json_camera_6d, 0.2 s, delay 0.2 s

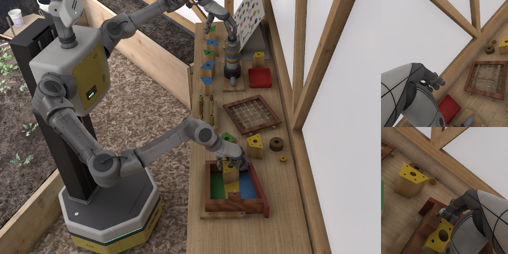R 157 148 1563, 7 72 69, 100 -4 -6, 64, tips 12 8 134, 26 89 136, 7 87 135, -11 47 61. L 126 -407 1812, 7 73 69, -93 -20 31, 104, tips 9 10 133, 25 -112 135, 6 -113 135, -11 -113 131. Base. Camera 1268, -7 -72 -69
{"right": {"position": [0.157, 0.148, 1.563], "rotation": [0.015, -0.696, 0.718, 0.997, -0.041, -0.061], "gripper": 0.064, "thumb": [0.012, 0.008, 0.134], "index": [0.026, 0.089, 0.136], "middle": [0.007, 0.087, 0.135], "ring": [-0.011, 0.047, 0.061]}, "left": {"position": [0.126, -0.407, 1.812], "rotation": [-0.360, 0.658, -0.661, -0.931, -0.202, 0.305], "gripper": 0.104, "thumb": [0.009, 0.010, 0.133], "index": [0.025, -0.112, 0.135], "middle": [0.006, -0.113, 0.135], "ring": [-0.011, -0.113, 0.131]}, "base": [0.000, 0.000, 0.000]}

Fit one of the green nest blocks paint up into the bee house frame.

{"right": {"position": [0.155, 0.140, 1.555], "rotation": [0.015, -0.696, 0.718, 0.997, -0.041, -0.061], "gripper": 0.066, "thumb": [0.012, 0.010, 0.134], "index": [0.026, 0.091, 0.135], "middle": [0.007, 0.092, 0.135], "ring": [-0.011, 0.044, 0.071]}, "left": {"position": [0.126, -0.407, 1.812], "rotation": [-0.359, 0.659, -0.661, -0.931, -0.201, 0.306], "gripper": 0.104, "thumb": [0.009, 0.010, 0.133], "index": [0.025, -0.112, 0.135], "middle": [0.006, -0.113, 0.135], "ring": [-0.011, -0.113, 0.131]}, "base": [0.000, 0.000, 0.000]}
